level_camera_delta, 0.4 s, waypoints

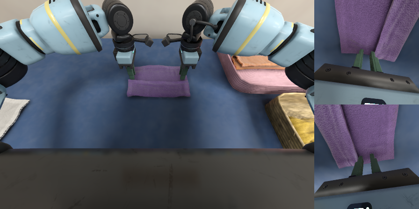R 113 345 345, -1 100 -7, 0 7 100, 21. L -111 345 345, 0 100 -7, 0 -7 -100, 20. Base. Head 0 61. Camera 374, 0 88 48, 100 0 0

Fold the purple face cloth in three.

R500489514502500500504 L500489514501500500505 B500500500
